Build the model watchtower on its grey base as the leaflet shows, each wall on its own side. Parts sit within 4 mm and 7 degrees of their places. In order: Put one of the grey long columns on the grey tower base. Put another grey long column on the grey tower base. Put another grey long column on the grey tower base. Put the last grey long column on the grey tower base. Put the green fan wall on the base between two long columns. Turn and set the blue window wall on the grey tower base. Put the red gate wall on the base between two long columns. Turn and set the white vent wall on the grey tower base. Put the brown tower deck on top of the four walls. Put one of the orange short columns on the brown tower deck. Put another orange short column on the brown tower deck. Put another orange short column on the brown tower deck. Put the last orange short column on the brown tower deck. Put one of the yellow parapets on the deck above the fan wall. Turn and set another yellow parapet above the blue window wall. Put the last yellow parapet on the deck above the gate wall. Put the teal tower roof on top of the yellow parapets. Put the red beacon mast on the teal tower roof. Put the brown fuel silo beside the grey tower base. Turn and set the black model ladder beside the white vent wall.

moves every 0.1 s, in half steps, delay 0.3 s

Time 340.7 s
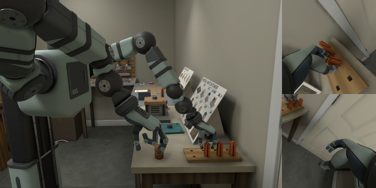C513 R505571381500600500598500479044t513511605i520568606m505568605r492534556e451484342 L567607452500600500400500501014t513480605i513442606m505463562r492466555e505501468

Lt500497499i500503499
L499496501m500500498r500500499
L499480501r500500498
L499458501m500500497
L497432506
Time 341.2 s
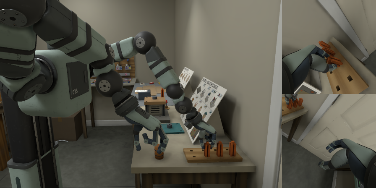C513 R505571381500600500598500479044t513511605i520568606m505568605r492534556e451484342 L567607452500600500400500501009t513477605i513448606m505463562r492466555e505501468

L496416513
L490422538
L483442569
L480466592
L477482603
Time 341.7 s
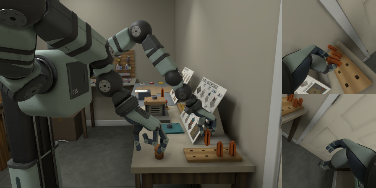C513 R505571381500600500598500479044t513511605i520568606m505568605r492534556e451484342 L566591454500600500400500501009t513477604i513447605m505463559r492466553e501490470

L476488604
L476488601
L476488601
L474490603501502501500
L474490603
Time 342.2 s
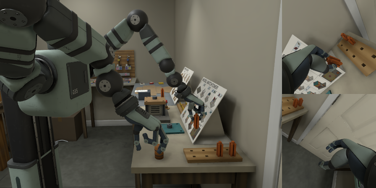C513 R505571381500600500598500479044t513511605i520568606m505568605r492534556e451484342 L561584479500600500400500501009t513477604i513447605m505463559r492466553e498478486

L476488604
L477488603
L476488601
L474488600
L474488600
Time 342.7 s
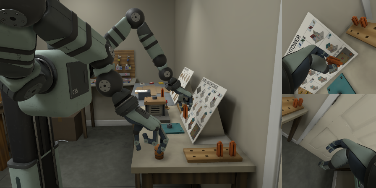C513 R505571381500600500598500479044t513511605i520568606m505568605r492534556e451484341 L554581507500600500400500502009t513477604i513447605m505463559r492466553e495473506

L474488603500502500500
L474488603
L476488601
L476488599
L476488599
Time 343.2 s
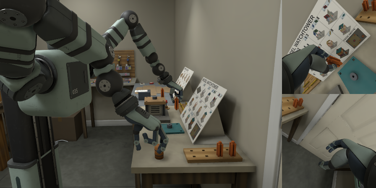C513 R505571382500600500598500479044t513511605i520568606m505568605r492534556e451484341 L547578538500600500400500503009t513477604i513447605m505463559r492466553e486472528

L474488600
L474488600
L476488599
L479490593e494528534
L479494585501502499500e500532531
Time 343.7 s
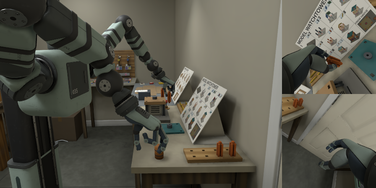C513 R505571382500600500598500479044t513511605i520568606m505568605r492534556e451484341 L541576563500600500400500503009t513477604i513447605m505463559r492466553e480475539

L484502561e498530527
L490508535
L494506514
hold
hold
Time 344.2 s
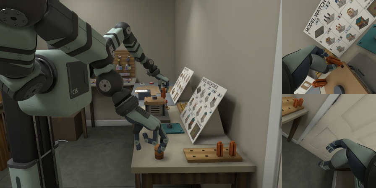C513 R505571382500600500598500479044t513511605i520568606m505568605r492534556e451484341 L536576585500600500400500504009t513477604i513447605m505463559r492466553e476483550

hold
hold
L497496497
L496496496
hold
hold
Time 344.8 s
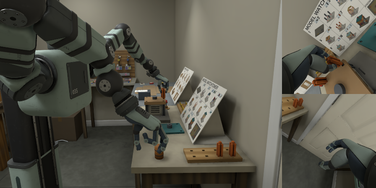C513 R505571382500600500598500479044t513511605i520568606m505568605r492534556e451484341 L536576586500600500400500504009t513477604i513447605m505463559r492466553e476484550

L497498497
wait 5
L496504501497498500500
L496510504494496500500
L497510503496496499500
L497508500
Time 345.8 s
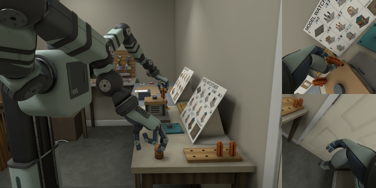C513 R505571382500600500598500479044t513511605i520568606m505568605r492534556e451484341 L536576585500600500400500504009t513477604i513447605m505463559r492466553e476484550

L497508497
L497508497
L497508497
L499508499
L497506500
